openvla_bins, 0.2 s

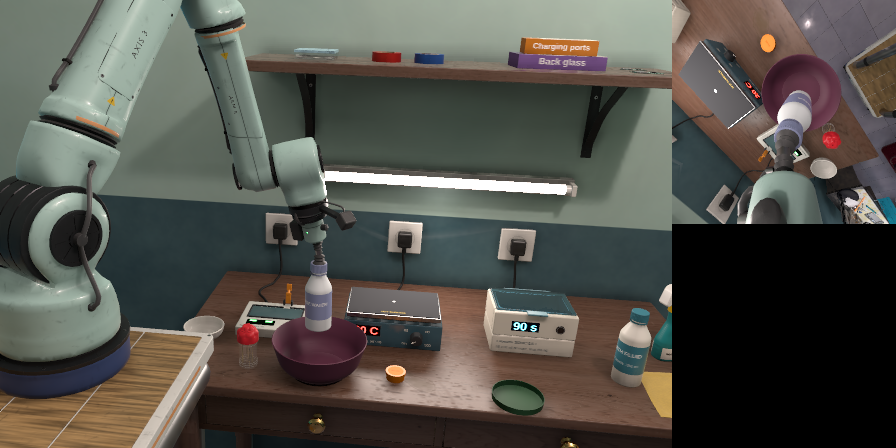R -26 74 1087, 19 90 40, -50 44 -75, 0. Camera 1415, 3 -94 -33

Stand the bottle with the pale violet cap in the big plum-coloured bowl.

129 130 129 128 128 128 0
